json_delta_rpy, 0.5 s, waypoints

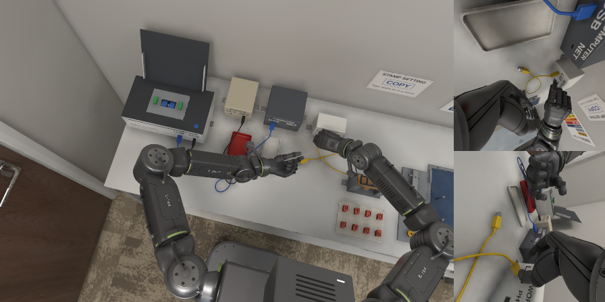R 606 -104 72, 55 4 -83, -1 100 4, 12, tips 13 22 104, 13 57 106, 5 36 62, -8 34 55, -18 33 50. L 506 -27 128, 49 -79 38, 1 43 90, 13, tips 13 -21 104, 12 -57 106, 6 -37 62, -9 -34 56, -18 -33 50. Base. Camera 140 138 1159, 30 7 -95, 24 -97 1

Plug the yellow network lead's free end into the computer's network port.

{"right": {"position": {"x": -59.6, "y": -19.6, "z": 80.3}, "rotation": {"roll": -6.3, "pitch": -5.8, "yaw": 26.2}, "grip": 0.21, "thumb": {"thumb_x": 0.0, "thumb_y": -3.0, "thumb_z": 1.0}, "index": {"index_x": 0.0, "index_y": 3.0, "index_z": 0.0}, "middle": {"middle_x": 0.0, "middle_y": -0.1, "middle_z": -0.2}, "ring": {"ring_x": 0.0, "ring_y": 0.1, "ring_z": 0.5}, "little": {"little_x": -0.2, "little_y": 0.2, "little_z": -0.7}}, "left": {"position": {"x": -3.3, "y": 4.6, "z": -11.0}, "rotation": {"roll": 8.7, "pitch": 30.1, "yaw": 12.9}, "grip": 0.16, "thumb": {"thumb_x": -0.1, "thumb_y": -0.1, "thumb_z": 0.0}, "index": {"index_x": 0.1, "index_y": 1.0, "index_z": 0.0}, "middle": {"middle_x": 0.0, "middle_y": -0.1, "middle_z": 0.2}, "ring": {"ring_x": 0.0, "ring_y": -0.1, "ring_z": -0.6}, "little": {"little_x": 0.2, "little_y": 0.0, "little_z": 0.1}}}
